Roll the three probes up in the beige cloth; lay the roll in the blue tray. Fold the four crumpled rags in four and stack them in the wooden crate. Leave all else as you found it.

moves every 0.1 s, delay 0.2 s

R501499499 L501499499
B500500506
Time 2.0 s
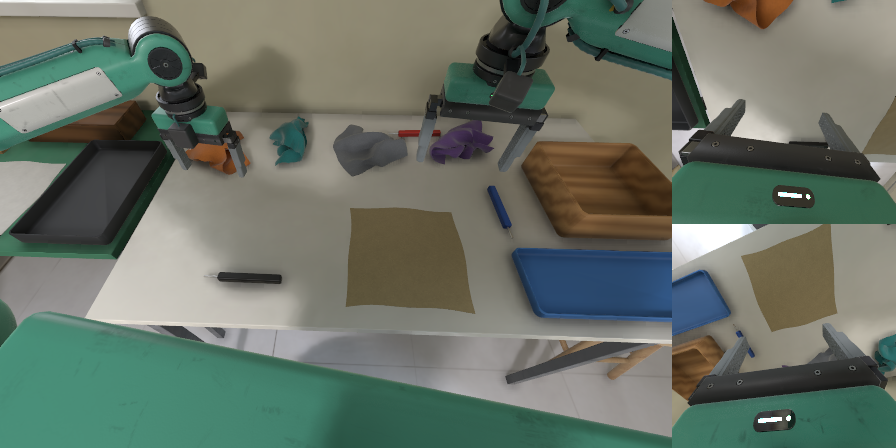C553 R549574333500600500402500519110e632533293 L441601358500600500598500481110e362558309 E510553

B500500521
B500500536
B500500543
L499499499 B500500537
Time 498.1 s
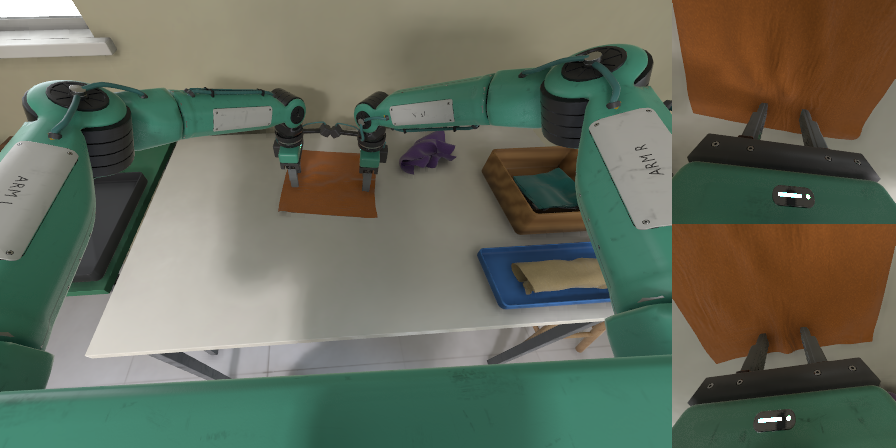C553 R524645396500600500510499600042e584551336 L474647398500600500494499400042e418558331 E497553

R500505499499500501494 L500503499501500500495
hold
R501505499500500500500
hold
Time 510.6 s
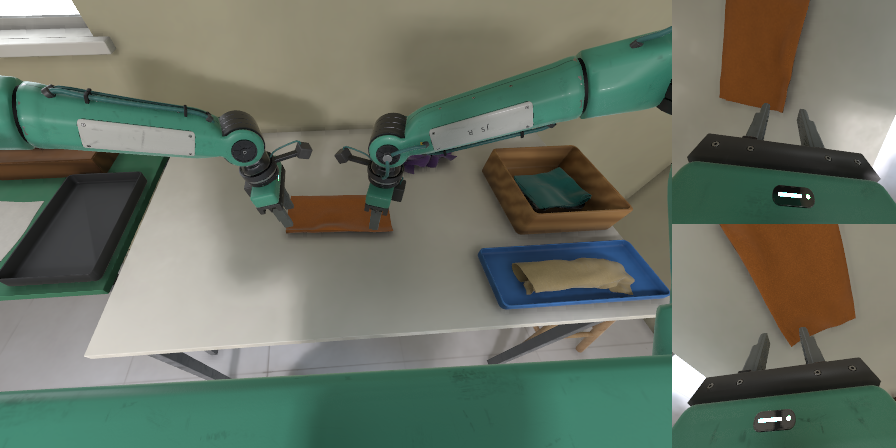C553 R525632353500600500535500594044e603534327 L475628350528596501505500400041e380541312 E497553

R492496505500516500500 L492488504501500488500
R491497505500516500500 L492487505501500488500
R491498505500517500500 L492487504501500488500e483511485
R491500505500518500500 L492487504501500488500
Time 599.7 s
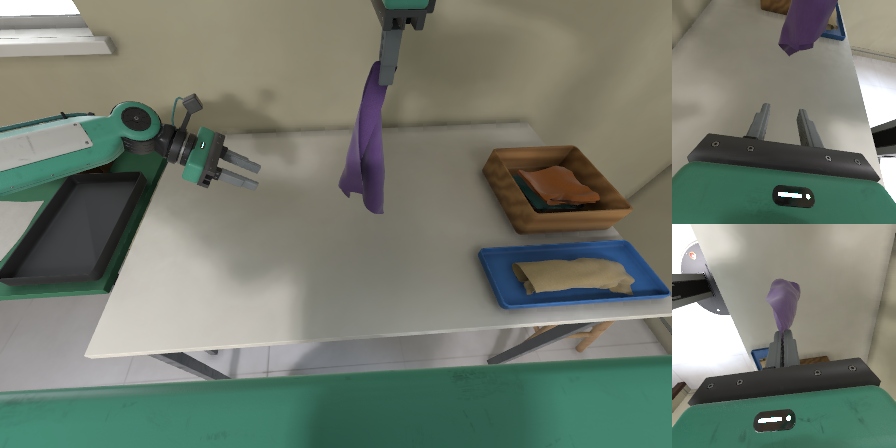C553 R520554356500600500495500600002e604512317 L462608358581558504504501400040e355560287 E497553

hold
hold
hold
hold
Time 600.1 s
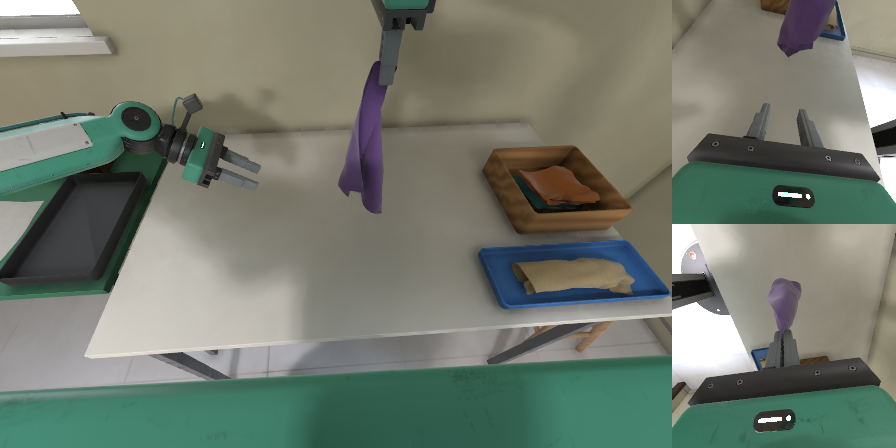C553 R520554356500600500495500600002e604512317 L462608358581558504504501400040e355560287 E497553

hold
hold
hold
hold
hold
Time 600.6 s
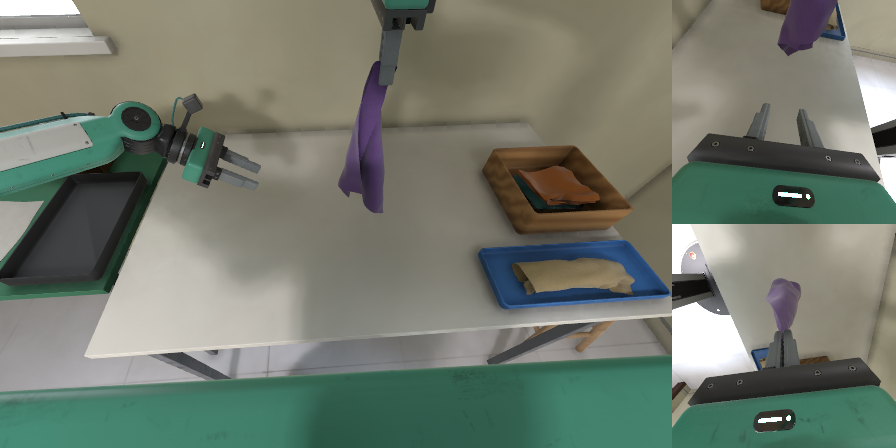C553 R520554356500600500495500600002e604512317 L462608358581558504504501400040e355560287 E497553

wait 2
R501499499500507500500 L505498498500498500500
R501499499500515500500 L508497498500496500497
R501499499500518500500 L510496497500495499500e501494502
R501499498500518500500 L509496497500495499500
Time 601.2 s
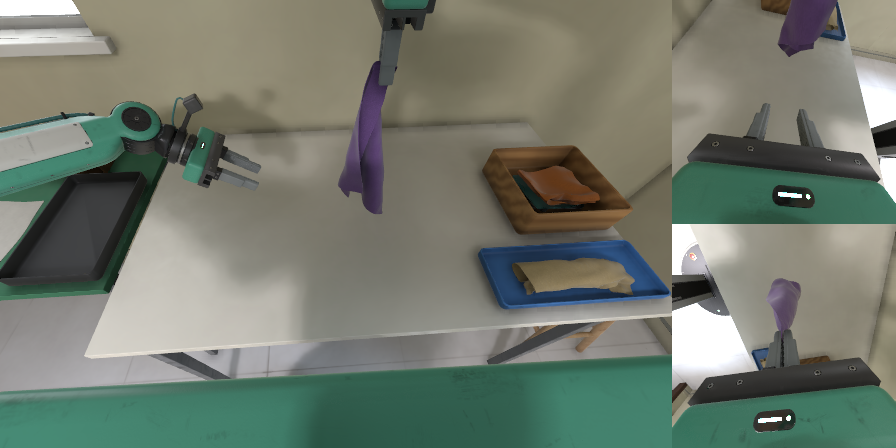C553 R521554356500600500506500600002e604512317 L463607358581558506507500400037e355560287 E497553

R501499498500518500500 L509496497500496500500
R501499499500518500500 L509497498500496500500
R500499499500518500500 L510497498500496499500
R500499499500518500500 L510497497500495499497
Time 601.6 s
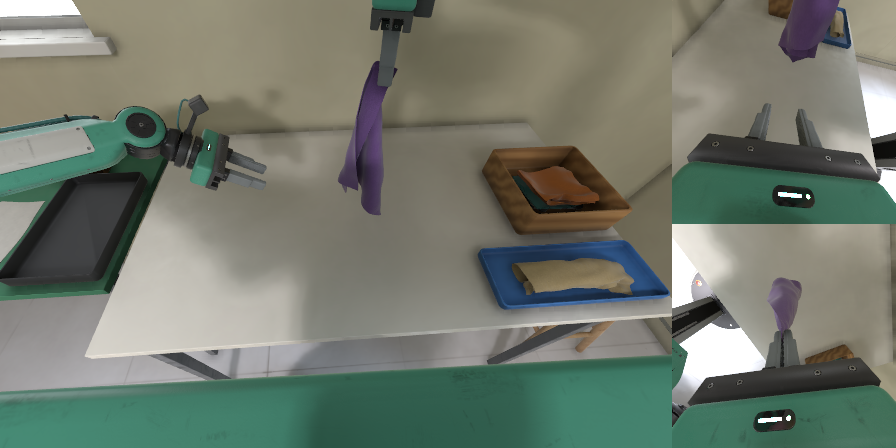C553 R521555356500600500529500596002e604510316 L466606358581557511513500401037e355558288 E497553

R501499499500518500500 L509496497500495500500
R501499499500518500500e499494496 L509496497501496500500
R501499499501518500500 L509497498501496500500
R501499499501518500500 L510497497500495500500
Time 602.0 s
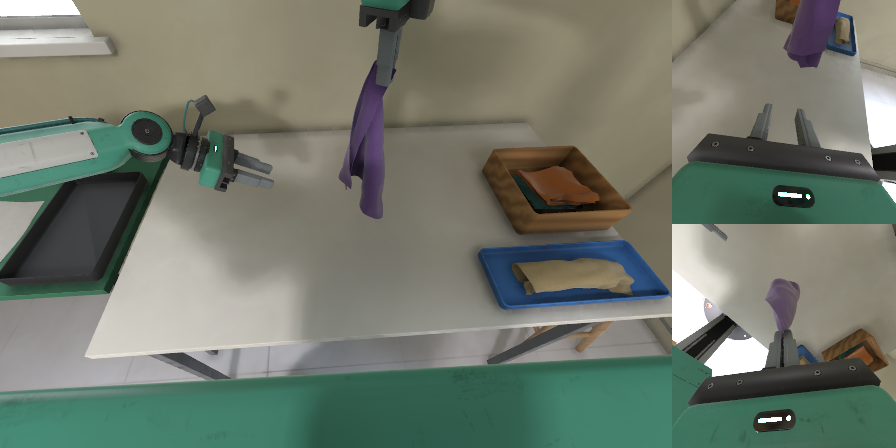C553 R520555356500600500553500585002e603508315 L470605357581557516520500402034e355556288 E497553

R501499499500518500500 L509497498500495500500
R501499499500518501500 L510497498500496499497
R501499499500518500500 L510497497500496499500
R501499498500519500500 L509497497500495500500
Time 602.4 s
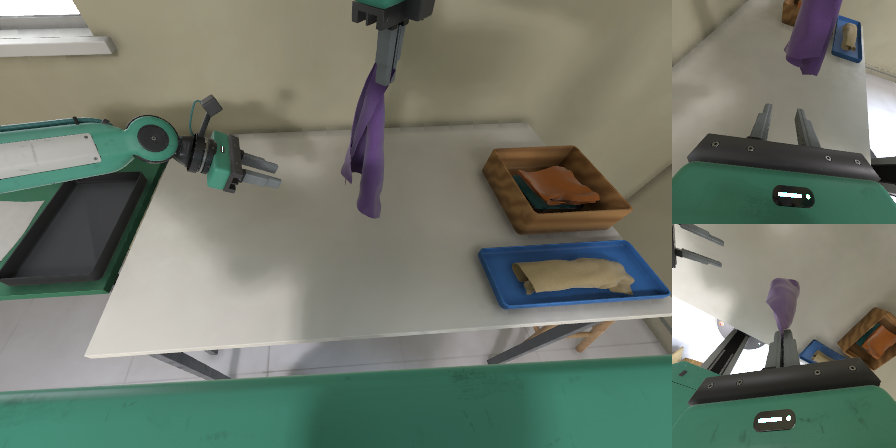C553 R520554357500600500576500565002e603506314 L474604356580556522527500404034e357552290 E497553

R501499498500519500500 L509496497501495500500e506482506
R501499499500519500500 L509496497501495500500e508481507
R501500499500519500500 L510497497500496500500e509480508
R501500499500520500500 L509497498500496499500
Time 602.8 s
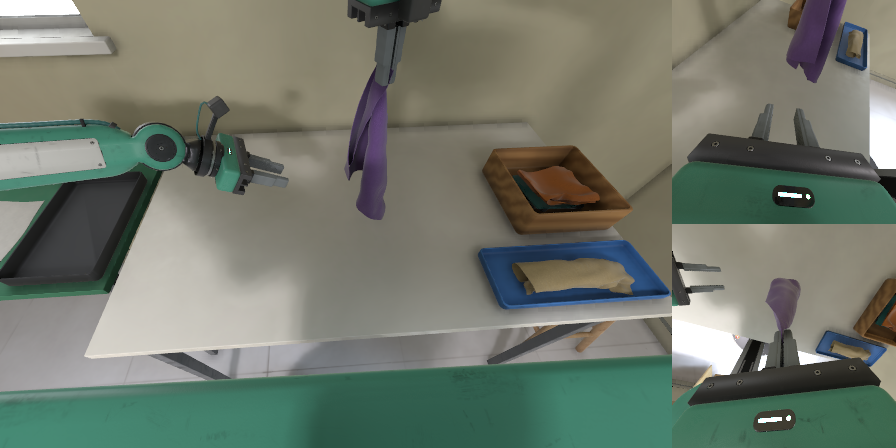C553 R521554356500600500589500545002e602504313 L477603355578556528533501406031e359545292 E497553

R501499499500520500500e496492496 L510497498500495499497
R500499499500519500500 L510497496500495500500e514474509
R500498498501519500500 L510497495500496500500e508492507
R500499498501519500500 L509497496500496500500e499513504
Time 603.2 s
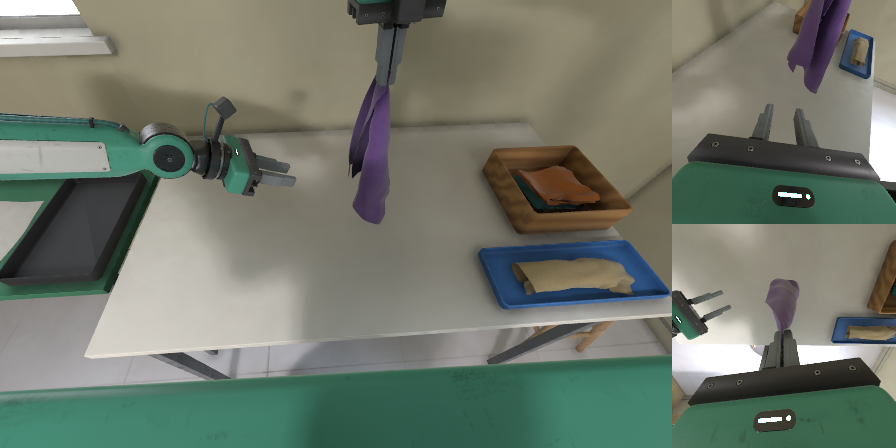C553 R521554356500600500598500518002e601500310 L481603355577555533539500408028e364534295 E497553

R500499499500519500500 L508497497500495500500e498521504
R500500499500519500500 L508497498500495499497e498521504
R501499499500519500500 L509497497500495499500
R501499499500518500500 L509497497500496500500
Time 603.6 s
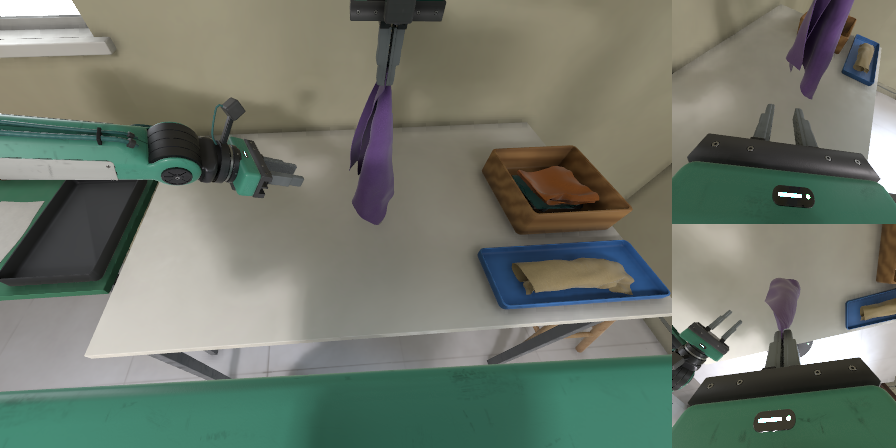C553 R520554357500600500599500490002e601498309 L484601354575555538545500411025e363541296 E497553

R501499499500512500500 L505498498501497500500
L502499499
hold
hold
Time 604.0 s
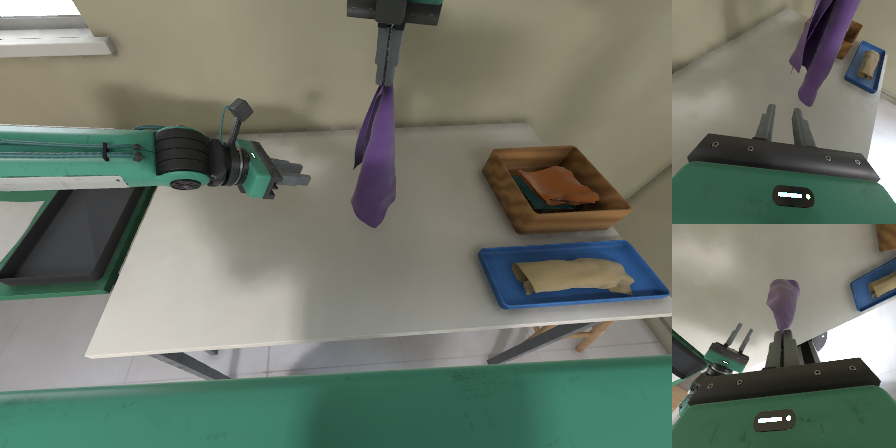C553 R520555357500600500595500469002e600496308 L487601353573554542550500413025e363547297 E497553

hold
L501499499
hold
hold
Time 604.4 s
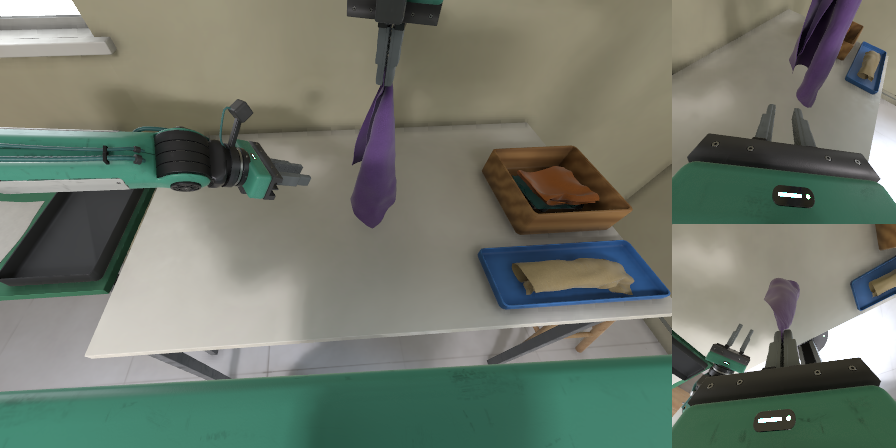C553 R520555357500600500595500469002e600496308 L487601353573554542550500413025e363547297 E497553

hold
hold
hold
hold
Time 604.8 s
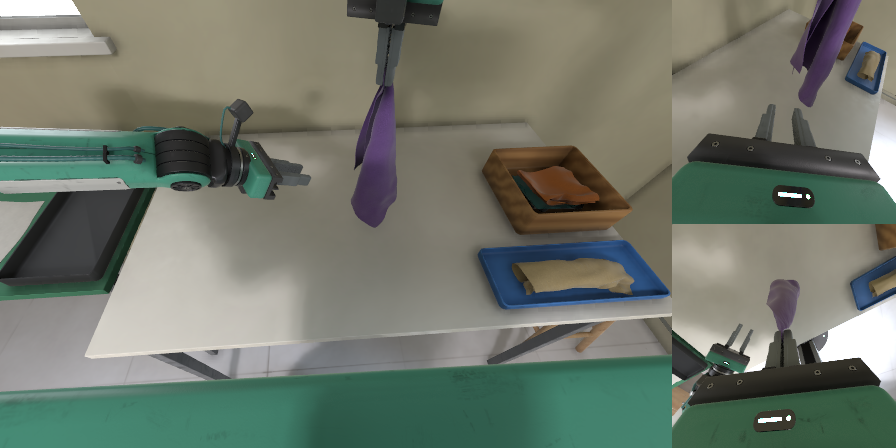C553 R520555357500600500595500469002e600496308 L487601353573554542550500413025e363547297 E497553

hold
hold
hold
hold
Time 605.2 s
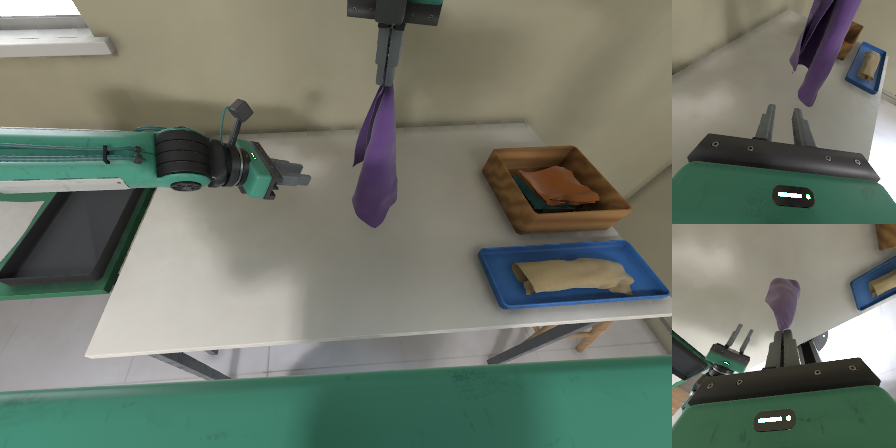C553 R520555357500600500595500469002e600496308 L487601353573554542550500413025e363547297 E497553

hold
hold
hold
hold
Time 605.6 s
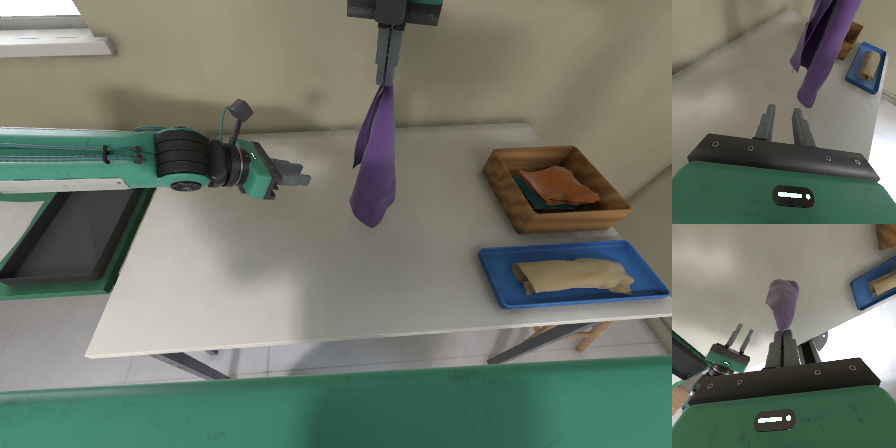C553 R520555357500600500595500469002e600496308 L487601353573554542549500413025e363547297 E497553

hold
hold
hold
hold
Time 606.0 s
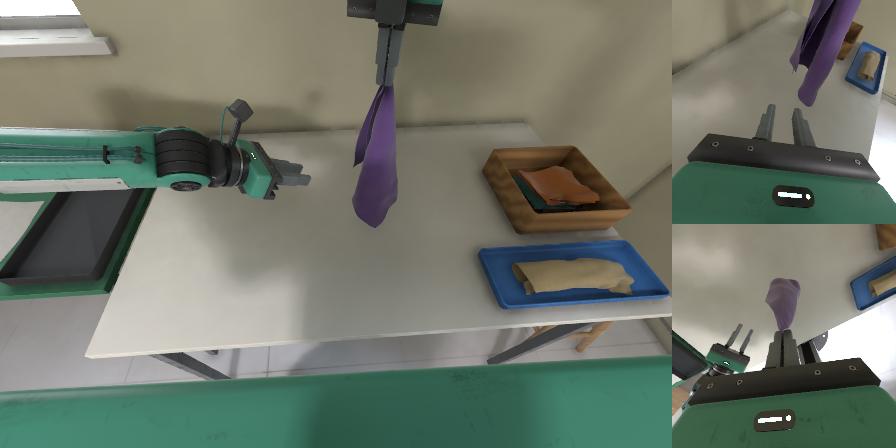C553 R520555357500600500595500469002e600496308 L487601353573554542549500413025e363547297 E497553

hold
hold
hold
hold
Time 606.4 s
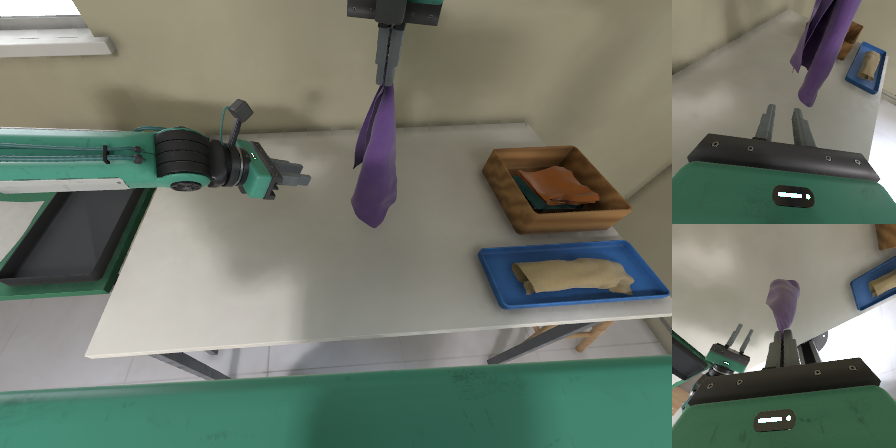C553 R520555357500600500595500469002e600496308 L487601353573554542550500413025e363547297 E497553

hold
hold
hold
hold
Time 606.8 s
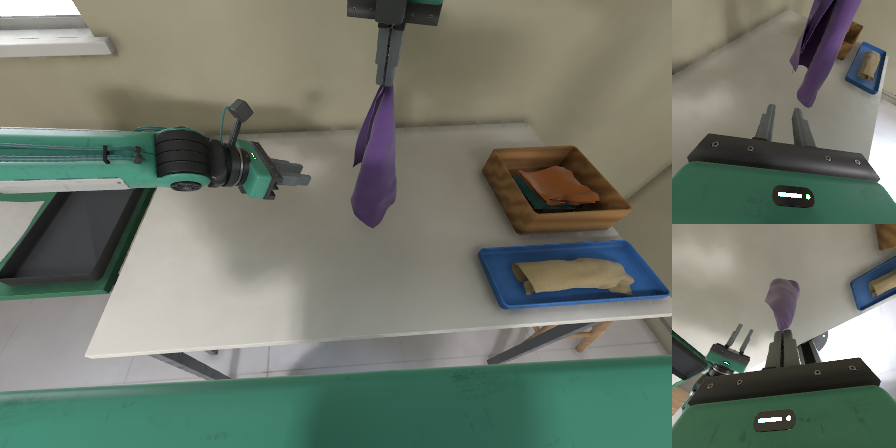C553 R520555357500600500595500469002e600496308 L487601353573554542550500413025e363547297 E497553

hold
hold
hold
hold
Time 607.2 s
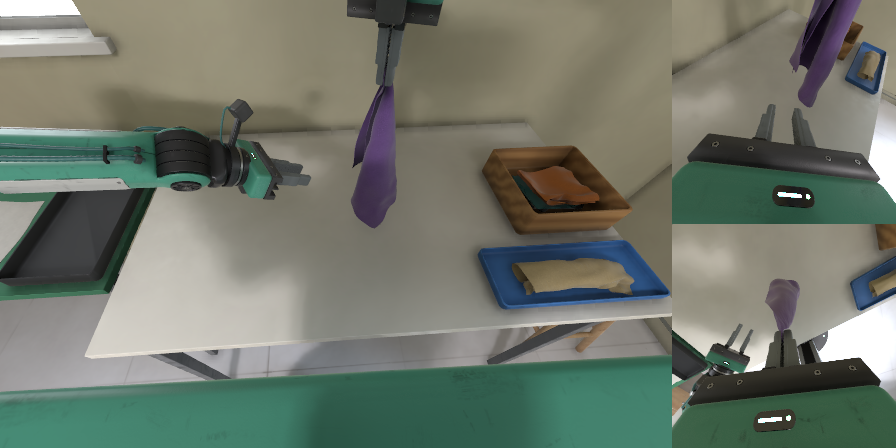C553 R520555357500600500595500469002e600496308 L487601353573554542550500413025e363547297 E497553

hold
hold
hold
hold
hold
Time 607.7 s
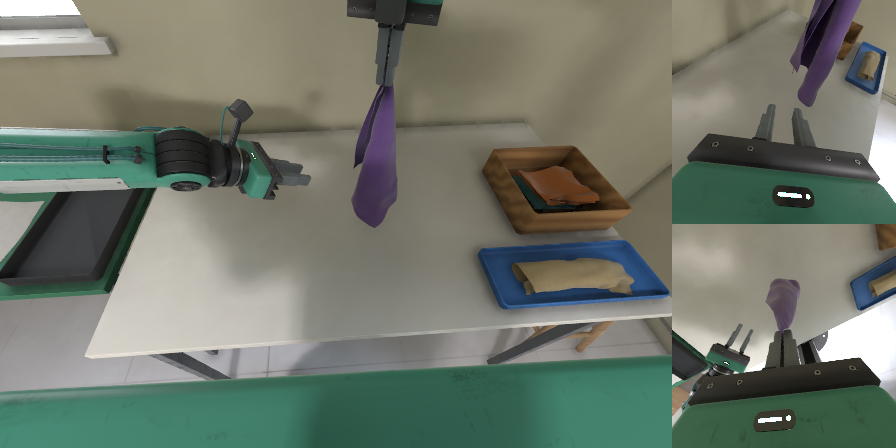C553 R520555357500600500595500469002e600496308 L487601353573554542550500413025e363547297 E497553

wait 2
L513500503500497500500
L526501507500495500503
L533501509500494500500
L531500509500493500500
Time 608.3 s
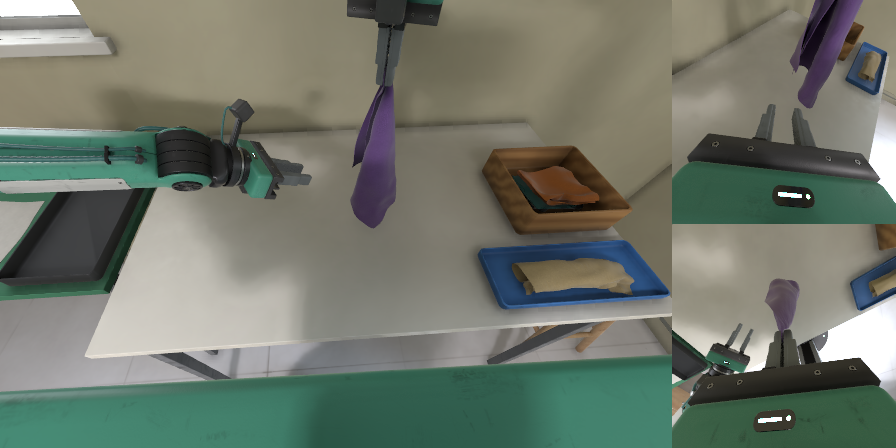C553 R520555357500600500595500469002e600496308 L490601355572554544552500414027e366551302 E497553

L524500508
L517500507
L513500508e513499511
L512500507e512496510
